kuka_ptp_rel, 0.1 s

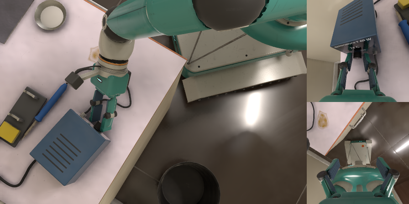R joints -35 29 98 -18 66 44, 423 -2 188, 0 0 -100, 0 -100 0, 96. L joints -2 47 109 75 -64 -70, 574 327 35, 42 69 -59, 51 -72 -48, 31. Torso joints 453. Camera 469 428 802, -3 -15 -99, -97 23 0

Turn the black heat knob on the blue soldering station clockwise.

L: PTP_REL {A1 3.06, A2 -3.44, A3 3.93, A4 -9.04, A5 6.07, A6 12.32}
